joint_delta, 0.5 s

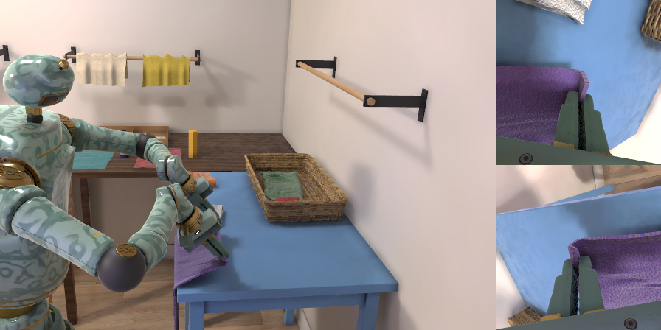R joints 81 35 -79 115 67 -103 19, 579 -123 79, 64 1 -77, -77 1 -64, 4. L joints 82 34 -81 115 67 -104 21, 575 117 77, 64 0 -77, 77 0 64, 3. Torso joints 235. Base. Camera 455 -1220 715, 15 93 -33, 99 -15 4

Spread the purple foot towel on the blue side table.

R500500500498501501499496 L500500500499500501498497 B552500500
